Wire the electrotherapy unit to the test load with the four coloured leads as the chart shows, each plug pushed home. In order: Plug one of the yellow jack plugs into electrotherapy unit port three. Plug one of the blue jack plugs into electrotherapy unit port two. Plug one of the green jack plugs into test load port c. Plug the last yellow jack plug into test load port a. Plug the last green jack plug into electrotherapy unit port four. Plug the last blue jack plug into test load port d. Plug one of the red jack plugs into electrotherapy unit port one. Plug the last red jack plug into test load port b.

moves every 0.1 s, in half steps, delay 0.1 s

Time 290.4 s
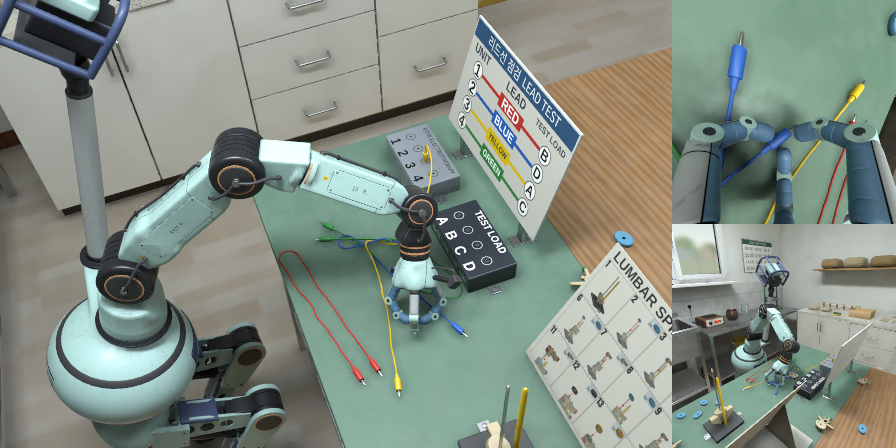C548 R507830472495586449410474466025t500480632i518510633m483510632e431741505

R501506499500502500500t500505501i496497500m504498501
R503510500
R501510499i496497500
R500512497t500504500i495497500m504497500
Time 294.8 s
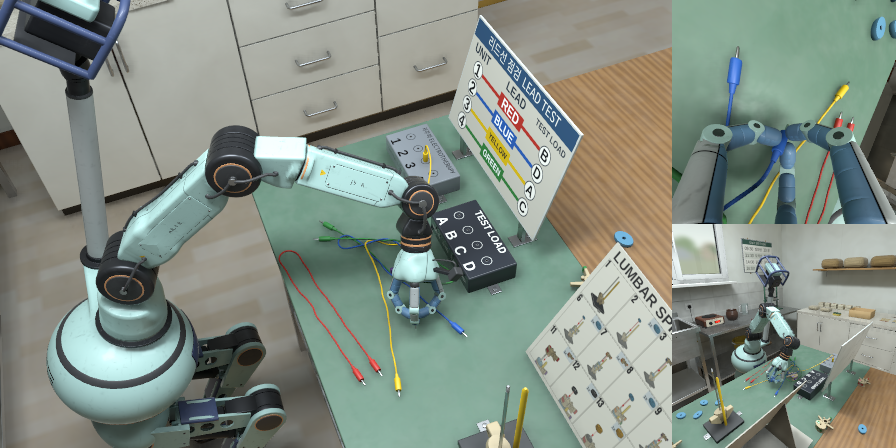C548 R507824472494586449409474467008t500488631i509506640m491510632e430740505

hold
hold
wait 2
Ri508503502
Ri512505503
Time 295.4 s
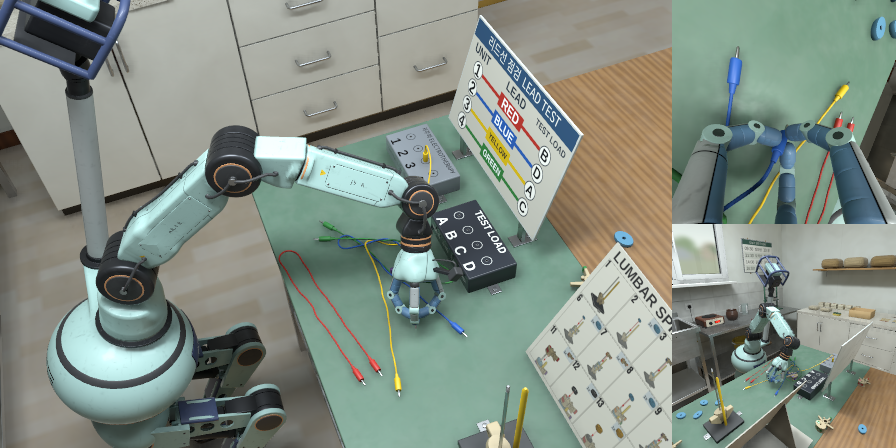C548 R507824472494586449409474467007t500488631i509505640m492510632e430740505

Ri512505503
Ri510505502m508487490
Ri499500500m505486492
Ri494498499m503486493
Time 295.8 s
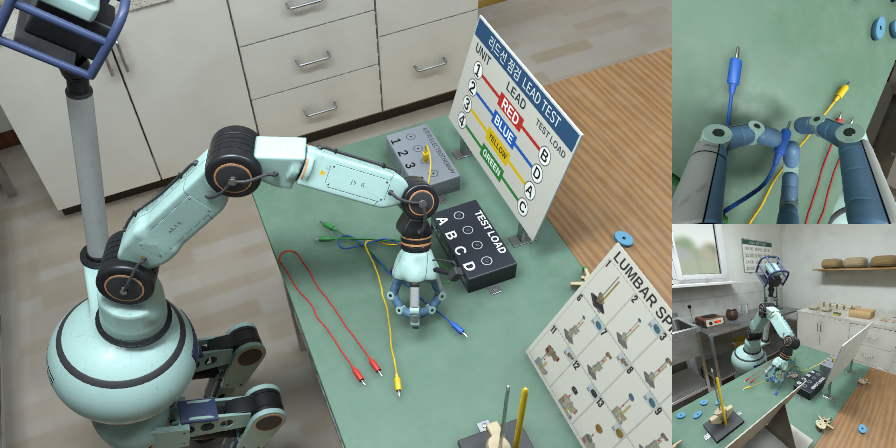C548 R507824472494586449409474467015t500489630i521511643m497511629e430740505

R502492510500488503500
R506482524500472508500
R508474536499458513500
R509468543498448514500
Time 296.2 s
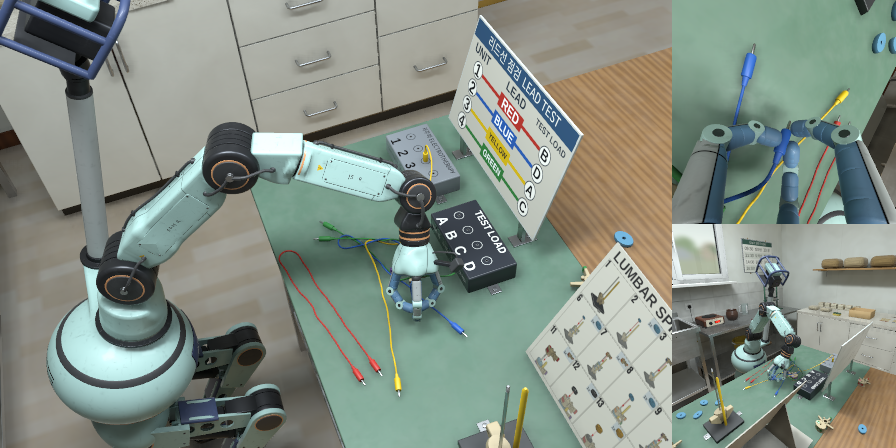C548 R509821477499585448418470451011t500488630i515508642m497511630e428738507

R508464545497438519500
R505464545495436520500
R504464544494434522500
R498466541493434523500
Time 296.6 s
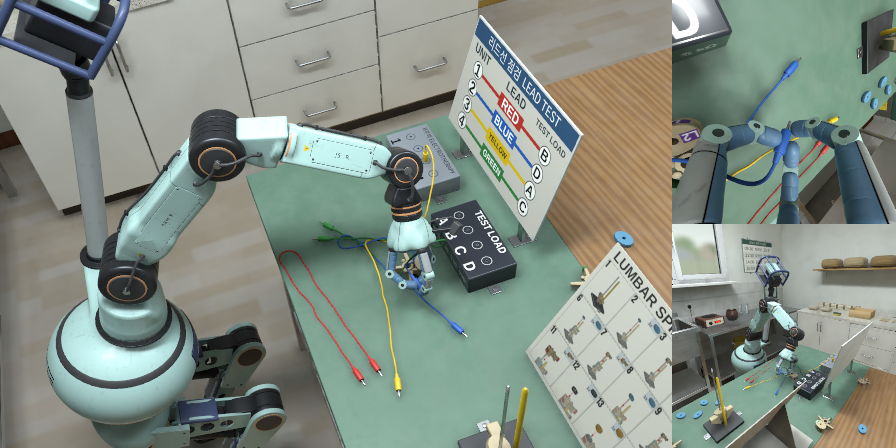C548 R510813487512584448455458421011t500488630i515508642m497511630e421732511

R493466537493434523500
R489464533491436525500
R480464531490436526500
R475466528489436525500
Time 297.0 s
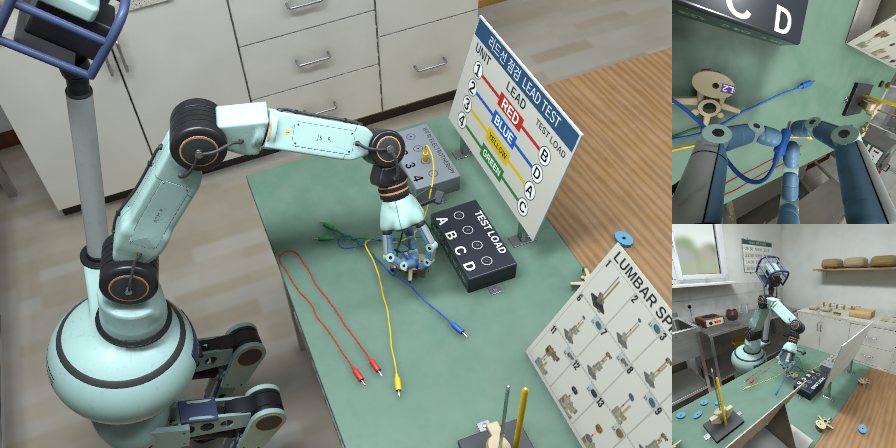C548 R508806493521584450499449414011t500488630i515508642m497511630e415728512

R466466523487436526500
R457464521487436529500
R450464517487436529500
R444466514486438530500
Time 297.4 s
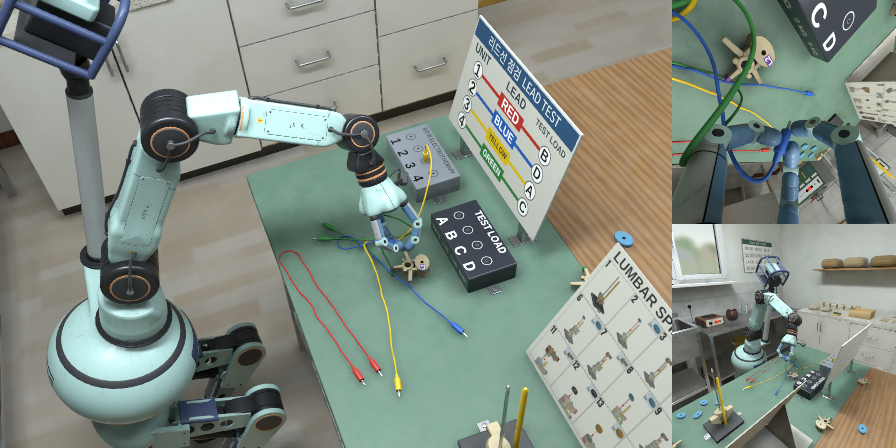C548 R499798499529584455554446435011t500488630i515508642m496511630e399719510

R440470513486440530500
R437474513486438530500
R437476516486436530500
R440478519487436529500
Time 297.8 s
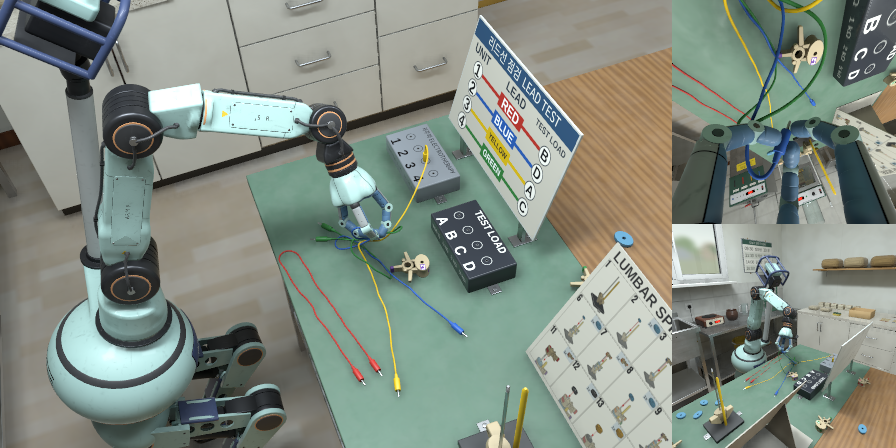C548 R487792501531586459584455470011t500488631i515508642m496511630e389715508

R449482521489438528500
R458486526490436526500
R469488537490434523500
R482488543490434520500
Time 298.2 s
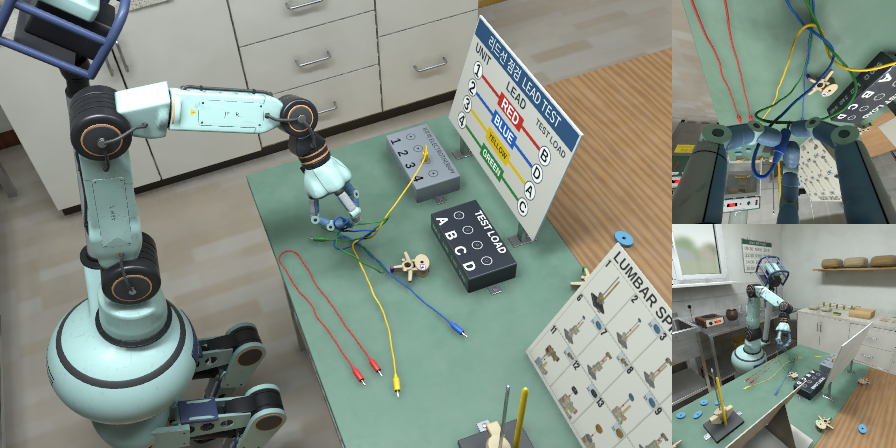C548 R476789508533589468593473524011t500488631i515508642m496511630e374711505

R497486554490432518500
R509488565492432515500
R519488571493432510500
R530488578492432509500
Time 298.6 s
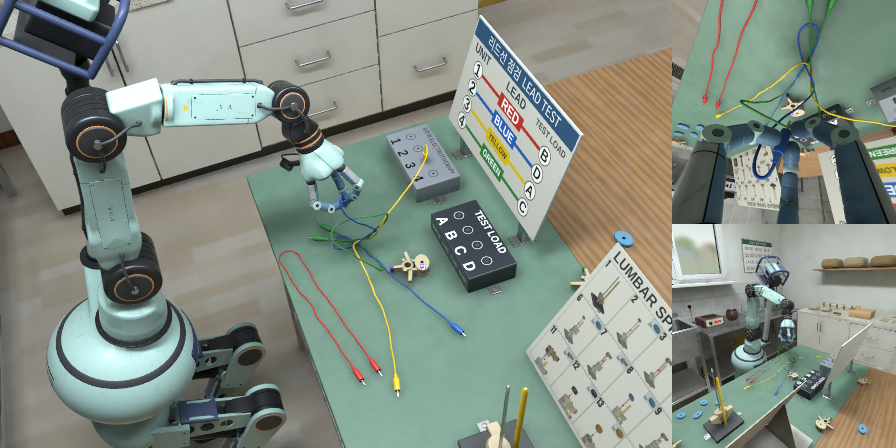C548 R476786520537590479575485565012t500488631i515508642m496511630e373711504

R538490583492432506500
R546492590493430505500
R548494594493428502500
R550496594493430499500
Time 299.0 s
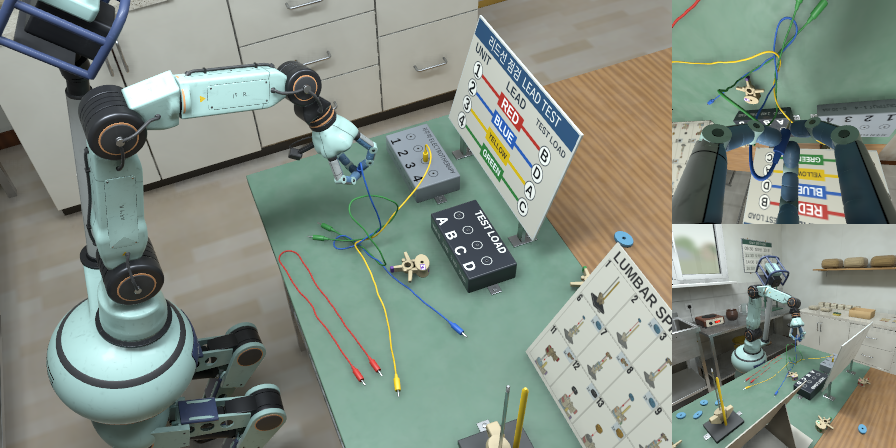C548 R485784539540591493532493594012t500488631i515508642m496511630e381713506

R552500592491430498500
R554506592490428496500
R554512586488430495500
R553516585488430492500
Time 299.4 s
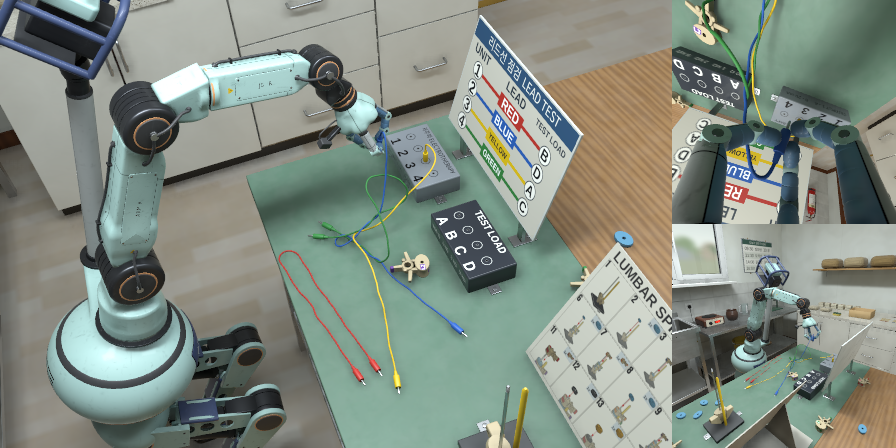C548 R496784560541591508480500598012t500488631i515508642m496511630e393717513

R552520579488432492500
R552526577488432489500
R552534574488432489500
R549538565489436488500
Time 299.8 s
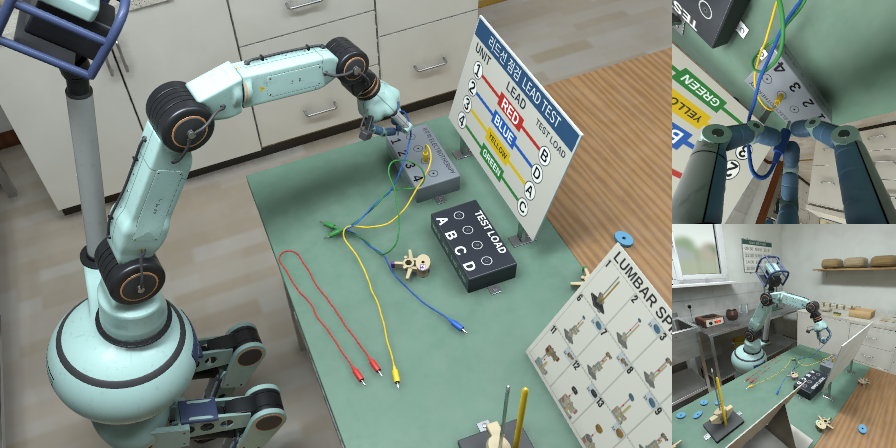C548 R508790580539590522430513571012t500488631i515508642m496511630e409727523

R544546556491444486500
R538550545491452486500
R524550530494468492500
R512550514498484496500
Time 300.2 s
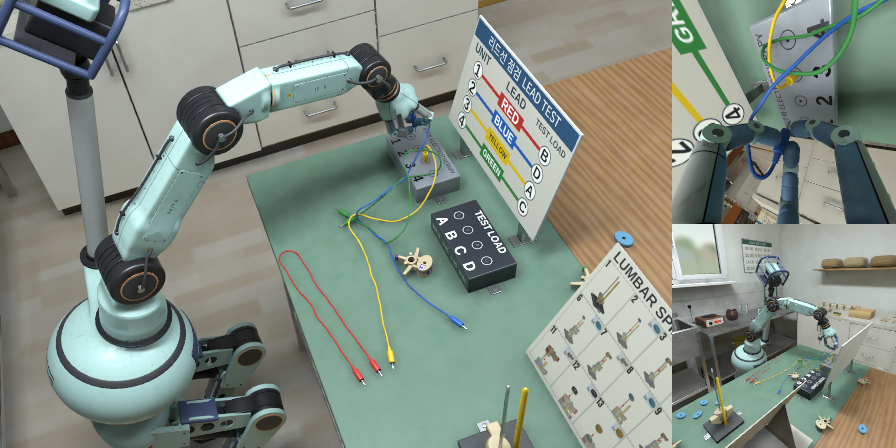C548 R515799590537588529413523543012t500488631i515508642m496511630e417734528

R504542504
R500530500
R500516500
hold
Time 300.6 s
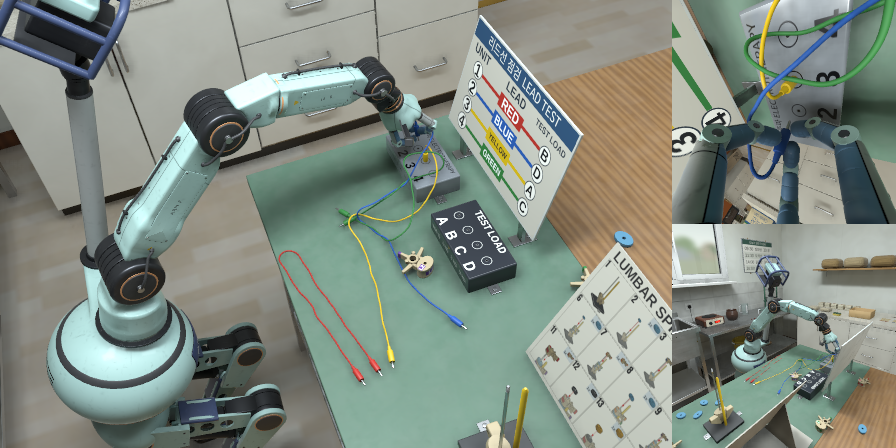C548 R516807591537588530411524539012t500488631i515508642m496511630e419736529

hold
hold
hold
R500500500499498499500
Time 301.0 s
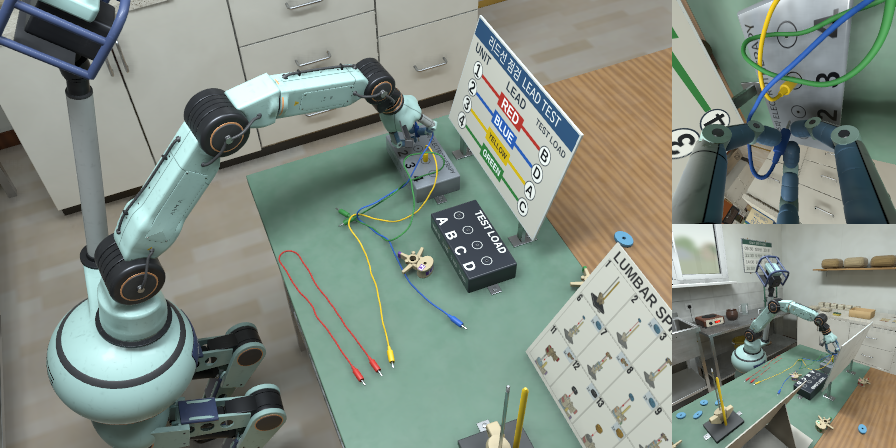C548 R516807591537588530411524539012t500488631i515508642m496511630e420736529

R500500500500500500500
R500504503503506505500
R503510505503510511500
R506514505505514515500
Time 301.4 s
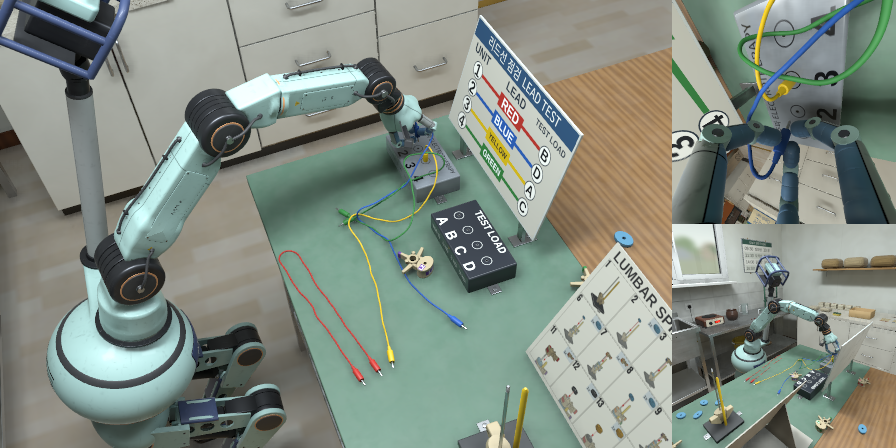C548 R516808591536589530412521542012t500488631i515508642m496511630e420737529

R506514505507516517500
R504514504506514514500
R504514504506514514500
R503514503506514514500
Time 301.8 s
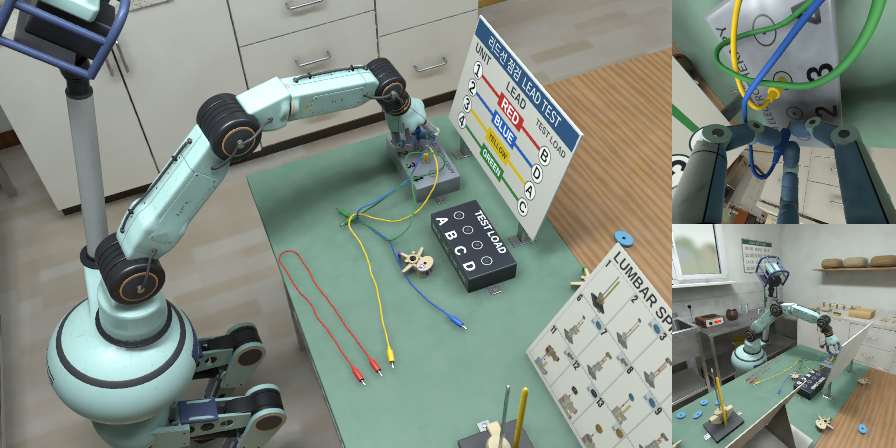C548 R517811593528591530415508553012t500488631i515508642m496511630e425743531

R501514501505512512500
R500514500
R500514500
R500512500
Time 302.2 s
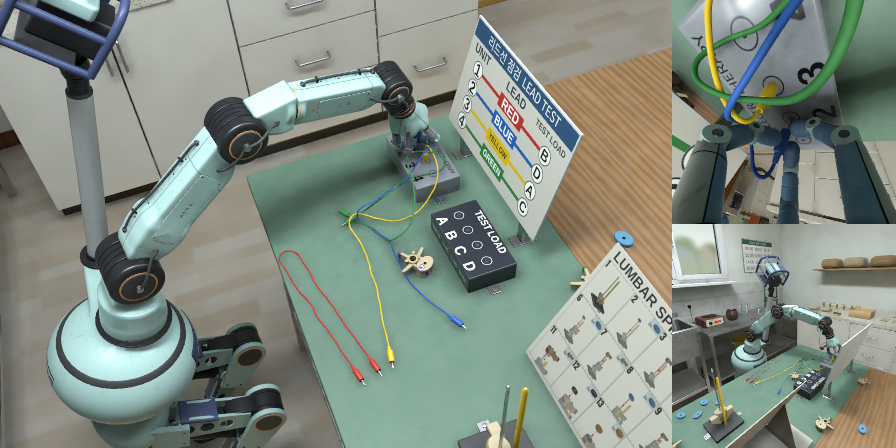C548 R517814593524592531418502557012t500488631i515508642m496511630e427745532

R500508500
hold
R499504501
hold
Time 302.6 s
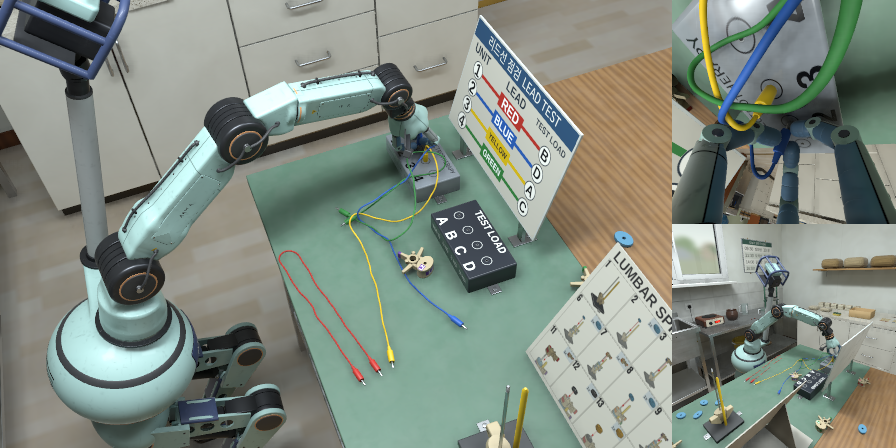C548 R517815593524592531418502557012t500488631i515508642m496511630e427745532

hold
hold
R497504497499500501500
R496504496496500504500
